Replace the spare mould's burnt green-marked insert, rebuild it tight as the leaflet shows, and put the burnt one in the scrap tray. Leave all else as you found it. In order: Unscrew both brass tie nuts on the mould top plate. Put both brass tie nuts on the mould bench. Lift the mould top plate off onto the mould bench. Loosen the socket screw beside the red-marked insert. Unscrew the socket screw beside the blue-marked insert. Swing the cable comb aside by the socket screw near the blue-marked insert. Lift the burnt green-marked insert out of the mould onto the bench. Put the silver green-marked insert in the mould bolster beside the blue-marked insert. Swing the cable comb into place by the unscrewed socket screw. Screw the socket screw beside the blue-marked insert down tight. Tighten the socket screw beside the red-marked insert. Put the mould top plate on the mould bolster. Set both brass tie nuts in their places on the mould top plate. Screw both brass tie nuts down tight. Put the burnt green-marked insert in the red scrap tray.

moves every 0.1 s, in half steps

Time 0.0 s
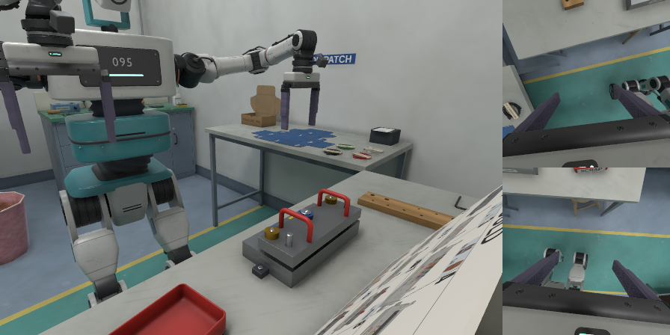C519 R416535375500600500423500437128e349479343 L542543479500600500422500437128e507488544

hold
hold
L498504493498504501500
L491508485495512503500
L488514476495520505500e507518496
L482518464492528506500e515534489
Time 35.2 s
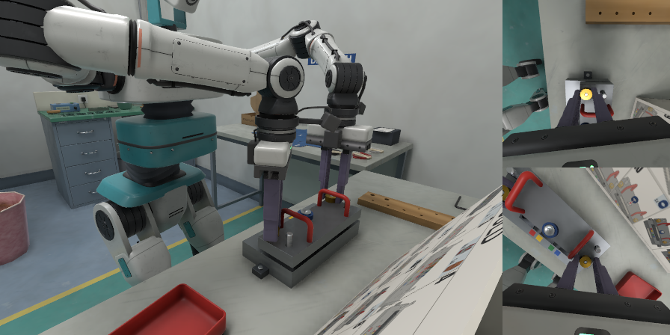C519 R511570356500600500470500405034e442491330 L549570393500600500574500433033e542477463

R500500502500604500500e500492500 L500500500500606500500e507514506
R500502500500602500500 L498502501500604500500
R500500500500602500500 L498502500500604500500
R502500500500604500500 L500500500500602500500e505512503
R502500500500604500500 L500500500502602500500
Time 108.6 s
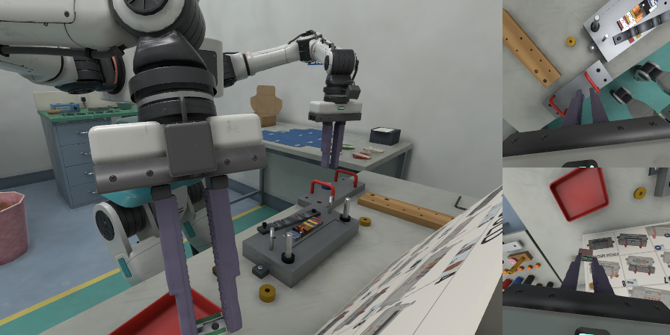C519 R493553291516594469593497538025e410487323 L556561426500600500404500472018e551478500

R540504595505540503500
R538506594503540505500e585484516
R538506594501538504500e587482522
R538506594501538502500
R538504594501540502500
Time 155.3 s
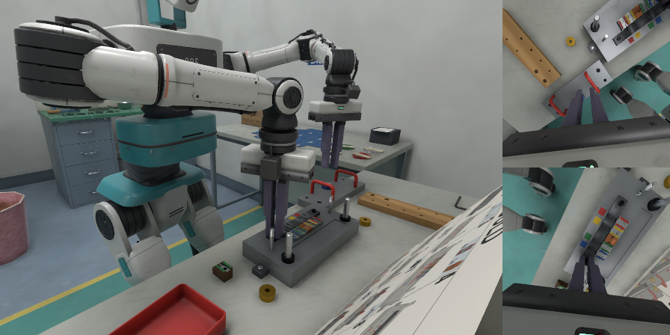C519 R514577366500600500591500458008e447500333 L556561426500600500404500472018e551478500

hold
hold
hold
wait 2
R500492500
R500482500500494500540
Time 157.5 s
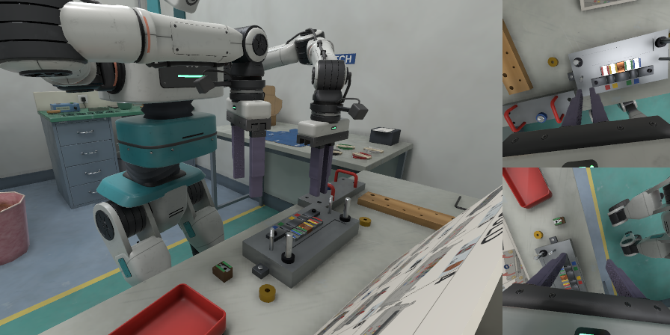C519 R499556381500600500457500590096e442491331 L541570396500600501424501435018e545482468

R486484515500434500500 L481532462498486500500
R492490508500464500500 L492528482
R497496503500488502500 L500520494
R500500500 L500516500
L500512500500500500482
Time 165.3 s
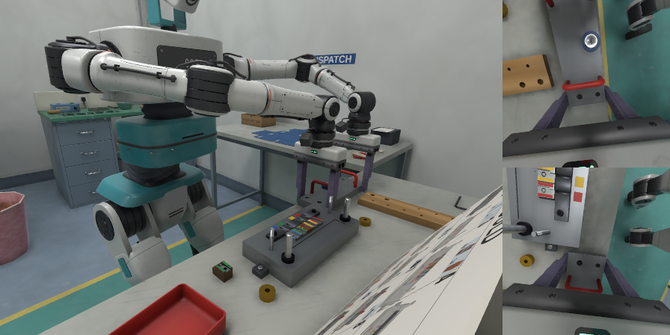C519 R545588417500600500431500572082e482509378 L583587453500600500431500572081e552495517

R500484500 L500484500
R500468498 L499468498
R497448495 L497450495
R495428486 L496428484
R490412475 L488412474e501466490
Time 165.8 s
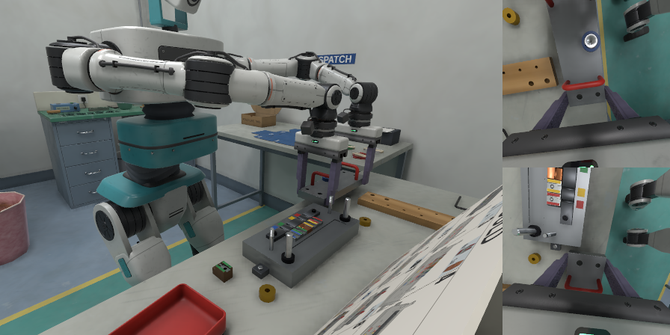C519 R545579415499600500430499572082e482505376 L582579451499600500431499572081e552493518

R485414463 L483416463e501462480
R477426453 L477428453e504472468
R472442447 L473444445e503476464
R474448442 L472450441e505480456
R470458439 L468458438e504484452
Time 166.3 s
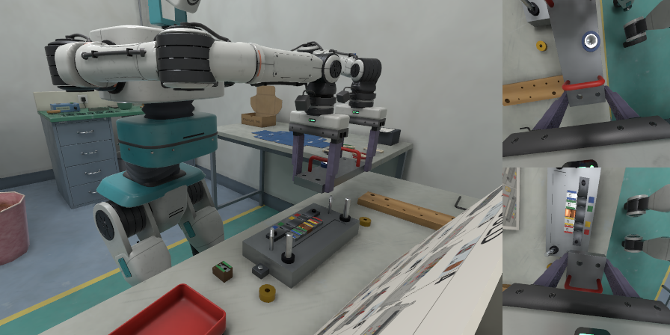C519 R538565401500600500430500572082e476496362 L576564437499600501430499572081e552486509

R469464436 L469464434e501482447
R467470434 L467472434e500484444
R468472432 L468474432e498488442
R467476434 L467478434e496490441
R467480434 L467482434e495494441
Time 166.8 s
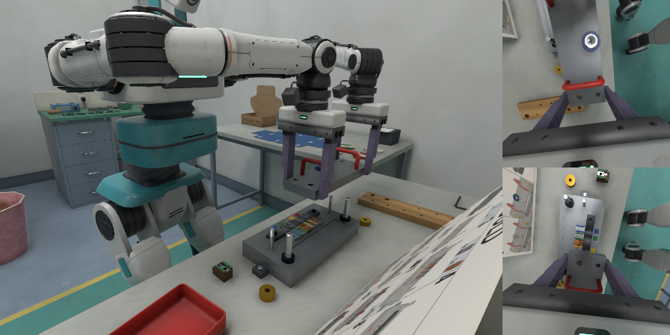C519 R530561382500600500431500572082e465494347 L567561418499600501431499572081e552483493

R467482434 L465484433e492494436
R467484434 L465486433e489498437
R467486434 L467486434499502498500e486496434
R467486434 L467486434e483498438
R468486432 L467486434e480500435
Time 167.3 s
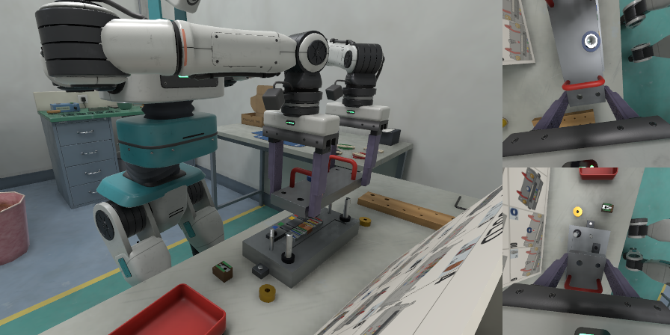C519 R521561363500600500431500572082e452494336 L559561399499600501431499572081e549484475

R469486434 L467488436e477500438
R473494445 L473494445e479506447
R479502460 L477502459e482506458
R488502481 L488502481e489500477
R497494497 L495494497e498498493
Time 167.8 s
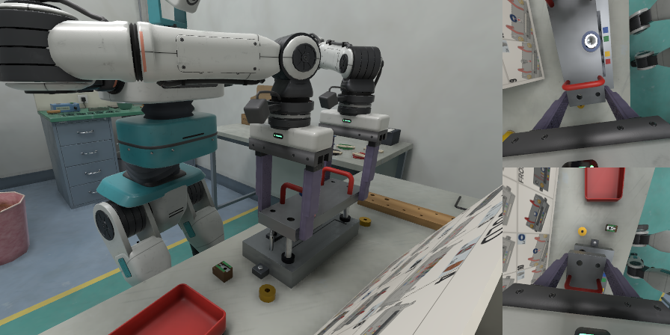C519 R516564351500600500430500572082e443496331 L553564388499600500431499572081e543486462

R499488506 L499488504e501500502
Le500494500
hold
hold
L497486503
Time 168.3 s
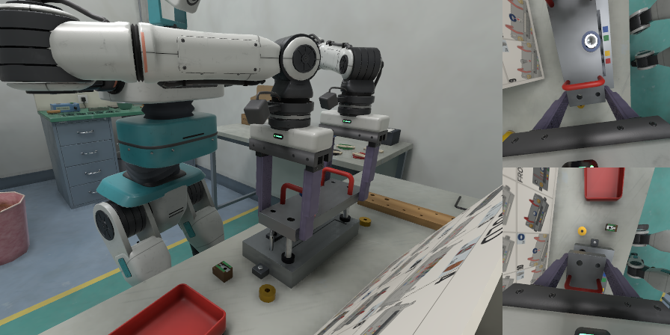C519 R516564352500600500431500572082e443496331 L553564388499600500431499572081e544487462

R497488503 L497488503
R497492503 L497492505
R497494503 L495494505
R497492503 L497492503
R498492501 L498492501
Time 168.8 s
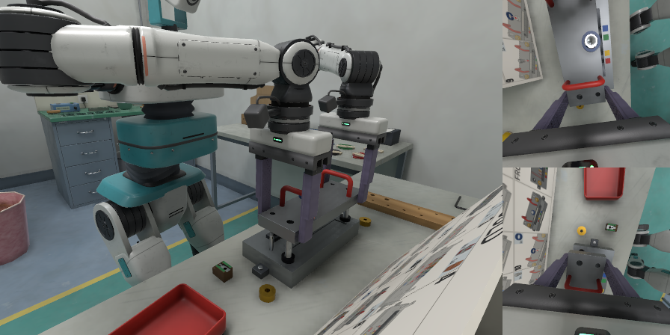C519 R516565352500600500430500572082e443496331 L553565388499600500431499572081e544487463

R498492501 L498492501
R498494501 L498494501
R498494501 L498494501
R498496501 L498496501
R498496501 L498496501
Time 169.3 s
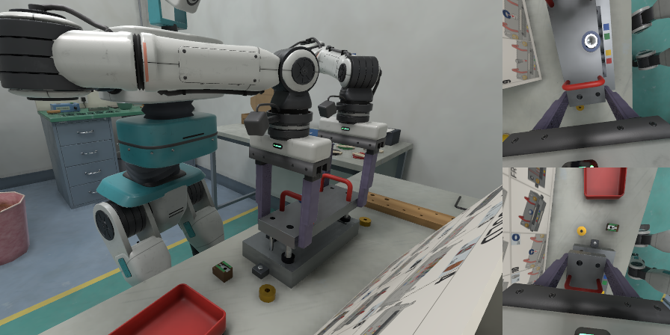C519 R516568352500600500430500572082e443498331 L553568388499600500431499572081e544489462

hold
hold
hold
R497492503 L497492503
R497502503 L497502503e500500498
R497510503 L497510503e500504498
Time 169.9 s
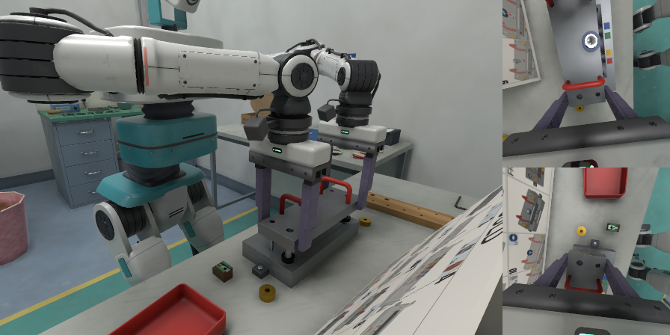C519 R516570352500600500430500572082e443499331 L553570388499600500431499572081e544490462

R498514501 L498512501e500506494
R498512501 L498512501e499502496
R498508501 L498508501
R498502501 L498502501
R498498501 L498498501
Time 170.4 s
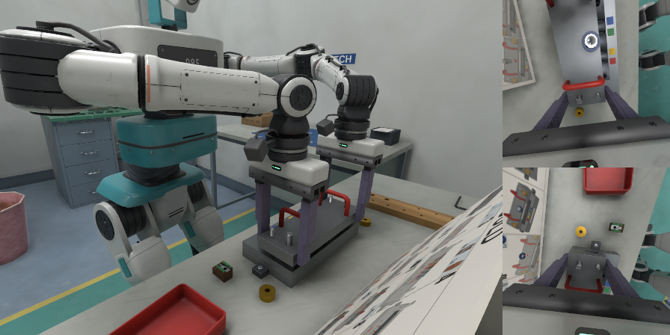C519 R516576352500600500430500572082e443502331 L553576388499600500431499572081e544492461

R498494501 L497494503
R498494501 L497496503
hold
hold
R498504501500498502515 L498506501500498500515
R498504501500496502500 L498504501500496500500
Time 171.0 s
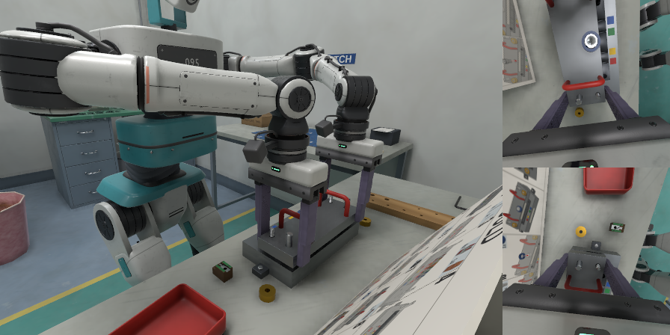C519 R516577352501600500430501572082e443502331 L553577388500600500430500572081e544493461

L498504501
hold
R496502501 L499504504500498500500
hold
hold
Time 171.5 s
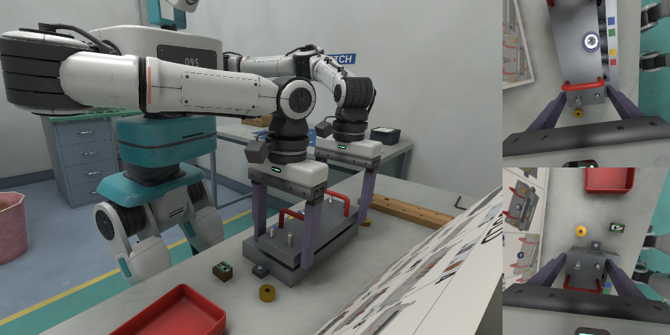C519 R516577352500600500429500571097e444502331 L553577389500600500429500571096e544493462

hold
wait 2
R500490500 L500490500
R500480500 L500480500
R500470500 L500468500
R499462498500496500460 L502462500500496500460
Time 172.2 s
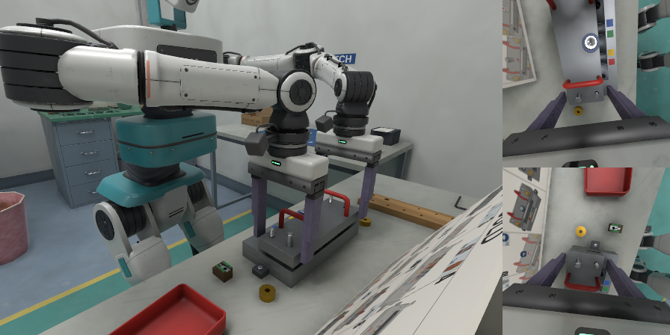C519 R515574352500600500429500571097e444500331 L553573389500600500429500571096e544491462

R492458482500484500460 L513456505500478500460
R485460463500470500460 L528452511500454500460e500470506
R475474444502460500460 L542454515500430500460e500470508
R471496435500454500500 L551460519500412500471e502480509
R479534447500452500500 L557478521500406500500e502490507
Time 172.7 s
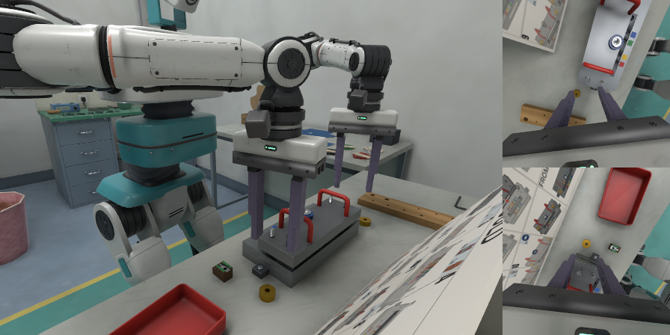C519 R510566341500600500412500547044e436497328 L561561392500600500404500527056e544485465

R487566470500454500500 L555498520500406500500
R493568486500462500500 L544528515500406500500
R497550495498472500500 L528554511500404500500
R500526500498486500500 L515566506500406500500e501528496
R501508502500496500500 L507566504500410500500e499522489
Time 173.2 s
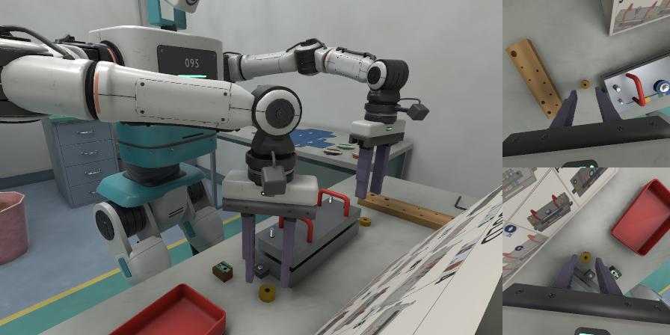C519 R508580337500600500402500518044e434503327 L571571395500600500419500441044e545490465

L504556501500424500500
R500498500 L500542500500442500500
L500522500500468500500
L500506500
hold
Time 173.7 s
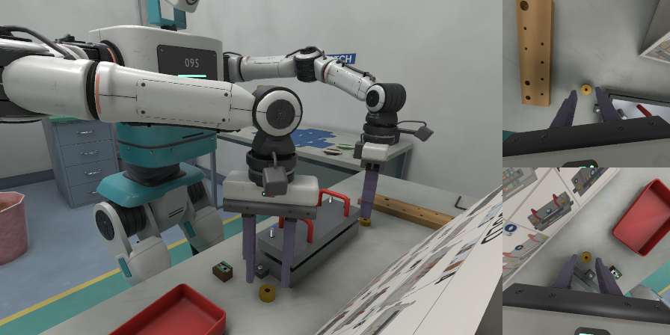C519 R508580337500600500402500518044e434503327 L572580396500600500453500412044e545494463

hold
R500518500 L500516500
R500534500 L500532498
R500534500 L500534498
R500522500500500500460 L500524500500500498460
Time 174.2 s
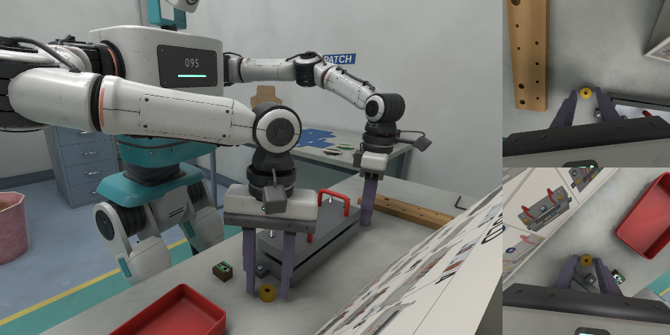C519 R509586337500600500402500518044e435506327 L572586395500600500452500412044e544497462

R500514500500500500460 L500514500500500498460
R500508500500500500460 L500508500500500500460
R500504500 L500504500498500500460
L500502500498500500490
R500500500500500500473 L500502500500500500490
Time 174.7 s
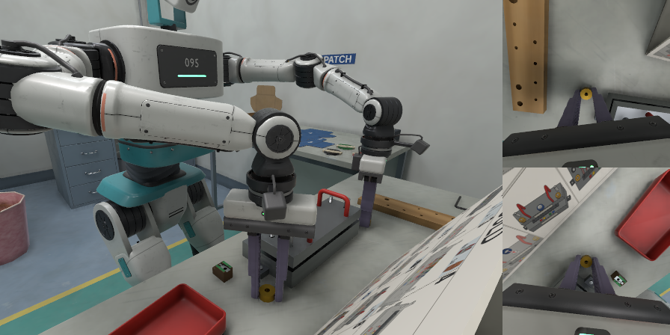C519 R508587337500600500402500518027e435507328 L572587395500600500452500412026e545498462

L500502500502500500490
hold
hold
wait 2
R500494500 L500496500
R500488500 L500490500
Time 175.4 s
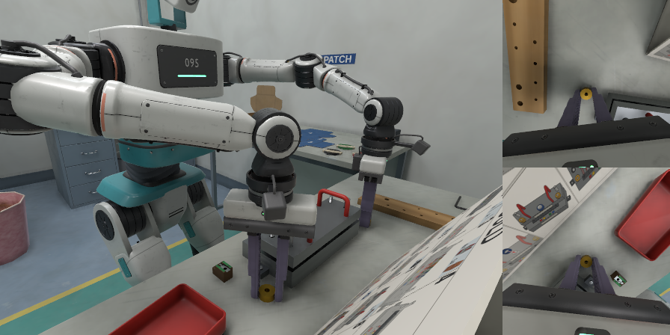C519 R508587337500600500402500518027e435507328 L572587395500600500452500412026e544498462

R500480500 L500480500
R500474500500496500500 L500472500500494500500
R500464500500474500500 L498460500500470500500e500472506
R500454500500450500500e499472498 L492448498500440500500e499458506
R500442502500430500500 L480438499500418500500e499450512
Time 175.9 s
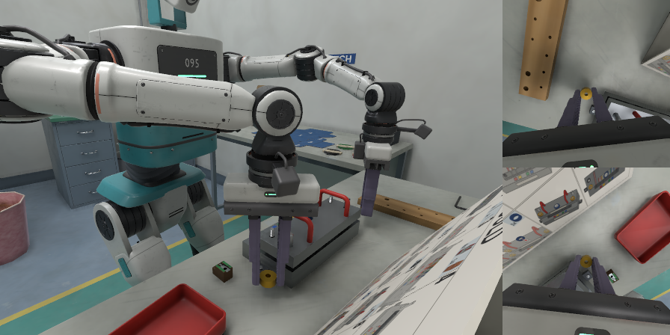C519 R508579337500600500400500498027e434502327 L571578395500600500474500403026e545492463

R501432504500416500500 L466434497500406502500e498448514
R501430511500412502500 L453440496500402502500e495446511
R501434519500412502500 L444448494500400500500e490446506
R505448536500410500500 L434460491500400500500e487450501
R507468551500410500500 L432472491500402502500e485456496
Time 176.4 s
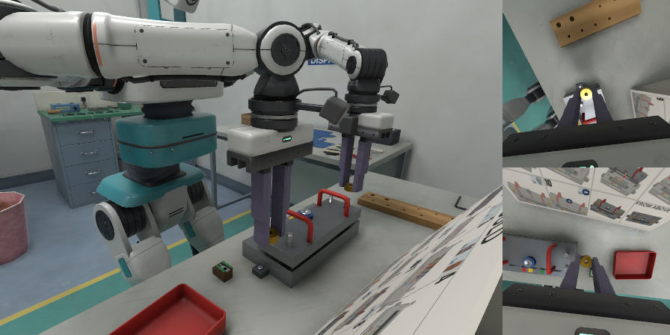C519 R509562340500600500427500431027e435495327 L560564394501600500554500416026e543477465

R509490560500412500500 L444496492500414502500
R508510564500414500500 L462520496500430500500
R505524551500424500500 L480524497500458500500
R504530534500440500500 L494514499
R502524517502468500500
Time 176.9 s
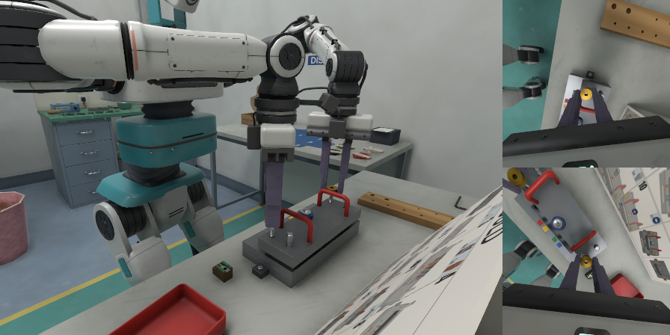C519 R511563355500600500497499400027e441496330 L549565393500600500593500462026e541474464

R500514506502490500500
R500506500
hold
hold
hold
R500502500 L500504500
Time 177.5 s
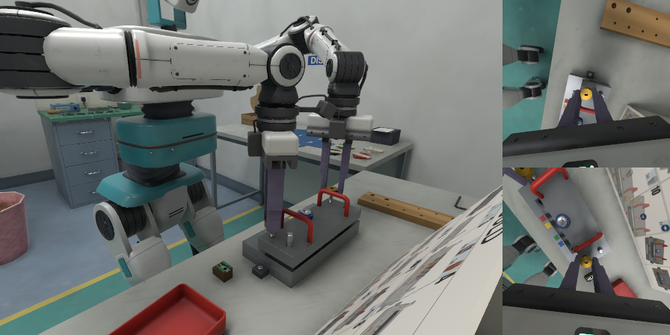C519 R511566357500600500506500400027e441497330 L549565393500600500592500462026e541474464

R500506500 L500508500
R500508500 L500508500
R502506500 L500506500
R500506500 L500508500
R500508500 L500508500
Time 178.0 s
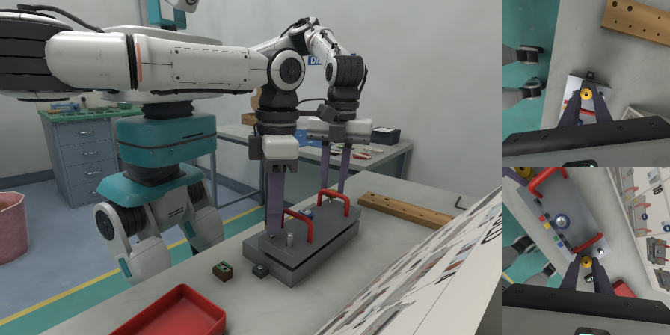C519 R511568357500600500506500400027e441498330 L549567393500600500592500462026e541475463

R500506500 L500504500
hold
L500500500
hold
R500500500
R500508500 L500506500
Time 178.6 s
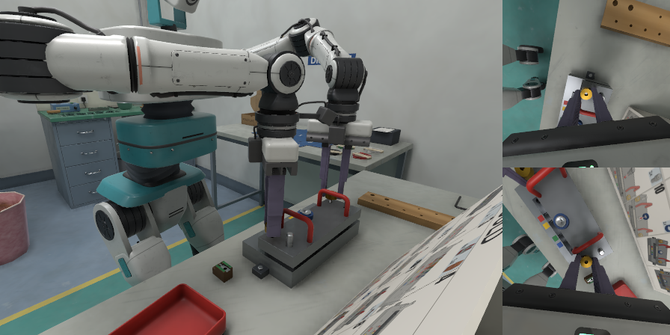C519 R511569357500600500506500400027e441499330 L549568393500600500592500462026e541475463

R500514500498506500500 L500514500500506500500
R500510500498546500500 L500512500500546500500
R500502500500588500500 L500504500500588500500e506512501
R500502500500606500500 L500502500500606500500
R500502500500608500500e497494497 L500502500500610500500
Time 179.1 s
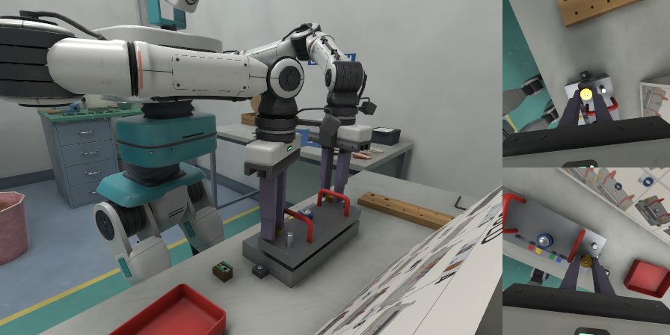C519 R511570357500600500444500417027e441500330 L549570393500600500550500414026e543478464

R500502500500610500500 L500502500500610500500e507516506
R500502500500610500500 L500502500500608500500
R500502500500610500500 L500502500500608500500e506512501
R500502500500602500500 L500502500500602500500
R500496500500564500500 L500496500500564500500
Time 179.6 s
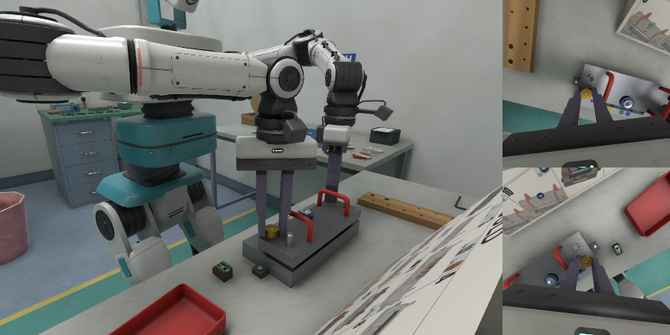C519 R511570357500600500400500499027e441499330 L549570393500600500457500410026e544482465

R500492500 L500492500500522500500
L500490500500504500500
hold
hold
R500496500500516500500 L500494500500514500500
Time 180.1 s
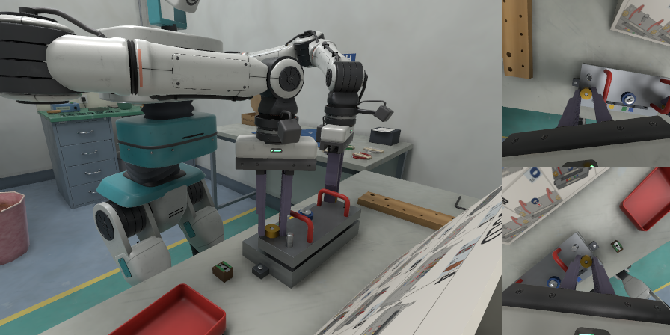C519 R511570357500600500400500503027e441499330 L549570393500600500453500412026e545483466

R500498500500536500500 L500498500500534500500
R500500500500564500500 L500498500500564500500e500504498
R500500500500588500500 L500500500500590500500
R500500500500600500500 L500500500500600500500
R500500500500602500500 L500500500500602500500e502508500
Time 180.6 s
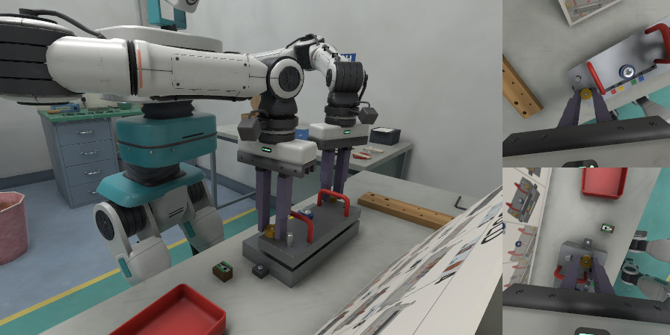C519 R511570357500600500423500563027e441499330 L549570393500600500409500458026e545485466

R500500500500602500500 L500500500498602500500
R500500500500602500500 L500500500500602500500
R500500500500602500500 L500500500500602500500e502508500
R500500500500602500500 L500500500500602500500
R500500500500602500500 L500500500500602500500
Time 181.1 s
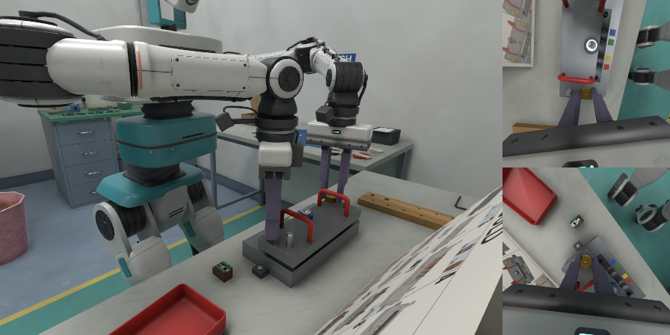C519 R511570357500600500509500600027e441500330 L549570393500600500414500551026e546488466

R500500500500602500500 L500500500500602500500e501506502
R500500500500602500500 L500500500500602500500
R500500500500602500500e500496500 L500500500500602500500
R500500500500602500500 L500500500500602500500
R500500500500602500500 L498500500500602500500
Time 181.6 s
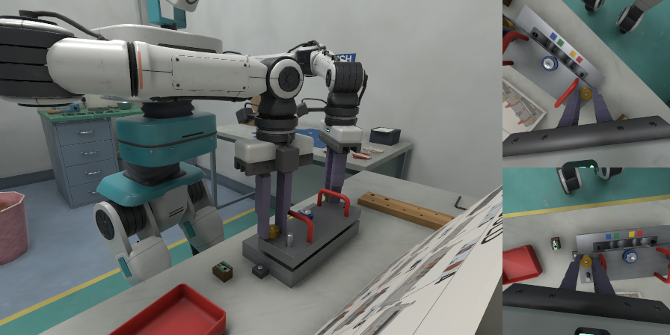C519 R511570357500600500591500541027e441499330 L549570393500600500503500600026e546490467

R500500500500602500500 L500500500500602500500e500502500
R500500500500602500500e500498500 L500500500500602500500
R500500500500602500500 L500500500500602500500
R500500500500602500500 L500500500500602500500
R500500500500602500500 L500500500500602500500
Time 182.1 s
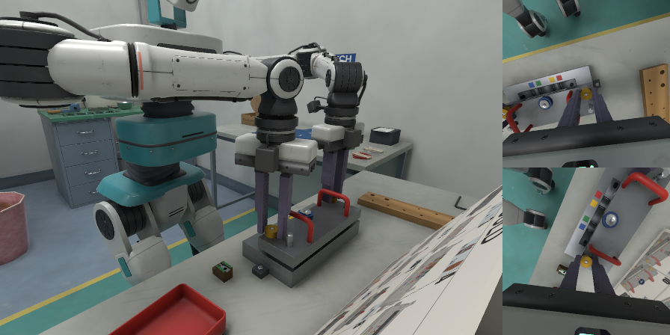C519 R511570357500600500585500448027e441500330 L549570393500600500584500554026e547492467

R500500500500596500510 L500500500500596500510
R500500500500562500506 L500500500500562500507
R500500500500518500500 L500500500500518500500e499494498
R500500500500462500500e498494500 L500500500500462500500e499494498
R500500500500414500500 L500500500500414500500
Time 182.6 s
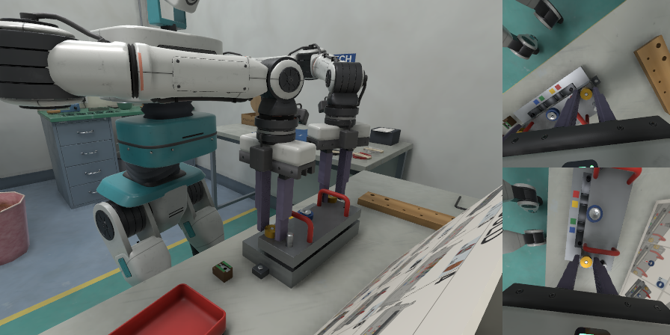C519 R511570357500600500576500435033e441500330 L549570393500600500592500540033e547492467

R500500500500394500500 L500498500500394500500e499494498
R500502500500392500500 L500500502500392500500
R500500498500392500500 L500500500500392500500e498488500
R500498500500390500500 L500500500500390500500
R500500500500390500500 L500500500500390500500
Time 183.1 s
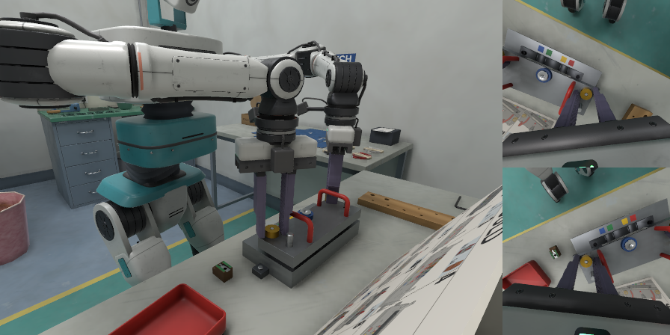C519 R511570357500600500595500533033e441500330 L549570393500600500512500599033e546491467

R500500500500392500500 L500500500500390500500e499492498
R500500500500392500500 L500500500500390500500
R500500500500390500500 L500498500500392500500e497488495
R500500500500390500500 L498500500500392500500
R500500500500392500500e500496500 L500500500500392500500
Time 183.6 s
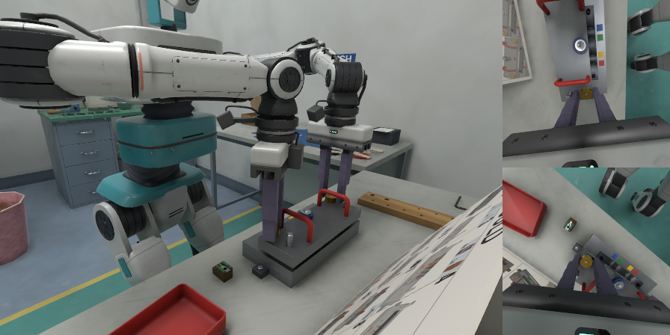C519 R511570357500600500520500598033e441500330 L549570393500600500421500561033e546488467

R500500500500392500500 L500500500500392500500
R500500500500392500500 L500500500500390500500e497488497
R500500500502390500500 L500500500500390500500
R500500500502390500500 L500500500500392500500
R500500500500392500500 L500500500500392500500e496488499
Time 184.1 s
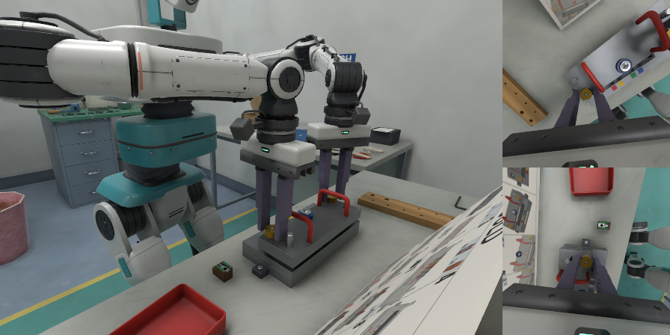C519 R511570357500600500433500574033e441500330 L549570393500600500404500473033e545486466

R500500500500392500500 L500500500500390500500
R498500500500392500500e498492500 L500498500500390500500e495484497
R500500500500392500500 L500500500500390500500
R500500500500390498500 L500500500500392500500
R500500500500390500500 L500502500500392500500e495488497
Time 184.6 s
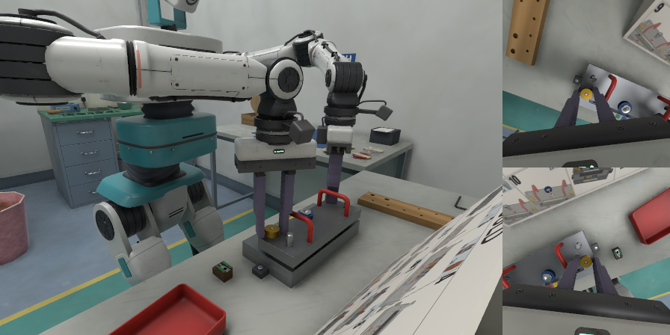C519 R511571357500600500404500471033e441499330 L549570393500600501485501401033e544483465

R500500500500392500500 L500500500498390500500
R502498500500392500500 L500498500498390500500e493480494
R500500500500390500500 L500500500500392502500
R500500500500390500500 L500500500500392500500
R500500500500392500500 L500500500500392500500e491484494
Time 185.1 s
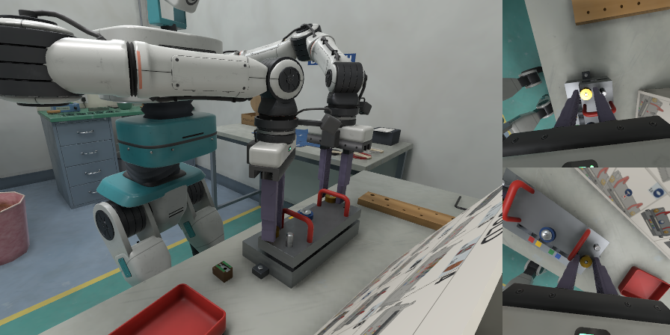C519 R511570357500600500477500403033e441499330 L549570393500600500578500437033e543479464

R500500500500398500467 L498500500500398500467
R500500500500434500500 L500500500500434500500
R500500500500474500500 L500500500500472500500
hold
R500500500500498500500 L500500500
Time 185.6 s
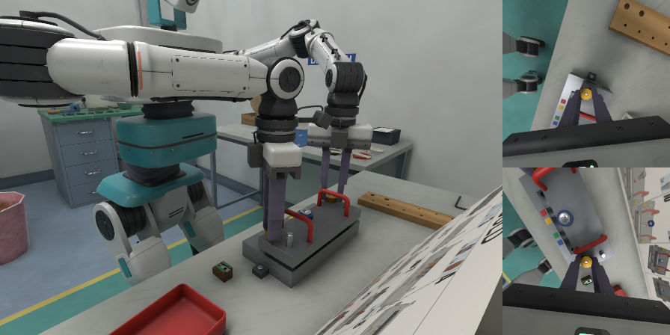C519 R511570357500600500517500401026e441500330 L549570393500600500597500474025e541476463

hold
hold
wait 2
R500500500500546500500 L500500500500546500500
R500500500500592500500e500494500 L500500500500592500500e507510506
R500500500500608500500 L500500500500606500500
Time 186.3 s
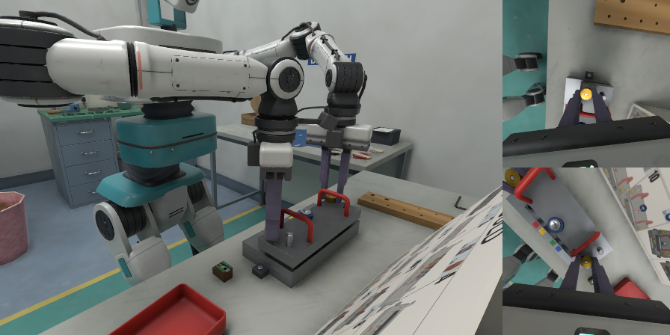C519 R511570357500600500494500400026e441499330 L549570393500600500587500451025e542478463

R500500500500608500500 L500500500500608500500
R500500500500608500500 L500500500500608500500e507514506
R500500500500608500500 L500500500500608500500
R500500500500608500500 L500500500500608500500e505514503
R500500500500608500500 L500500500500608500500
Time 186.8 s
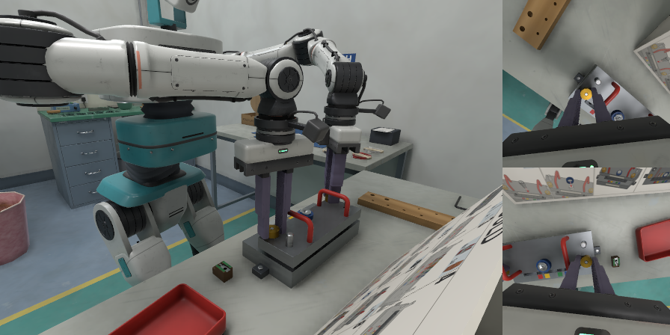C519 R511571357500600500407500463026e441499330 L549570393500600500494500400025e544482465

R500500500500608500500 L500500500500608500500e503510503
R500500500500608500500e502496500 L500500500500608500500
R500500500500608500500 L500500500500608500500
R500500500502608500500 L500500500500608500500
R500500500502608500500 L500500500500608500500e503510503
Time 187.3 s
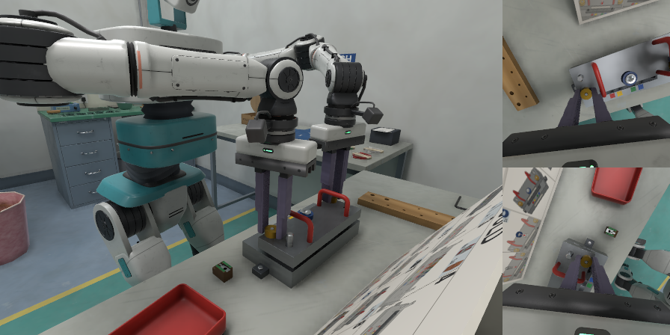C519 R511571357500600500420500560026e441499330 L549570393500600500411500454025e545486466

R500500500500610500500 L500500500500610500500
R500500500500610500500 L500500500500610500500
R500500500500608500500 L500500500500608500500e502508500
R500500500500608500500 L500500500500608500500
R500500500500608500500e500496500 L500500500500608500500e501506502
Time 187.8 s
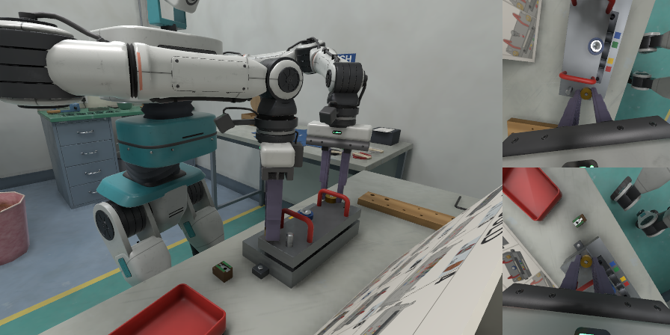C519 R511571357500600500511500599026e441500330 L549570393500600500415500553025e546488467

R500500500500608500500 L500500500500608500500
R500500500502608500500 L500500500500608500500
R500500500502608500500 L500500500500608500500e500504498
R500500500500608500500 L500500500500608500500
R500500500500608500500 L500500500500608500500
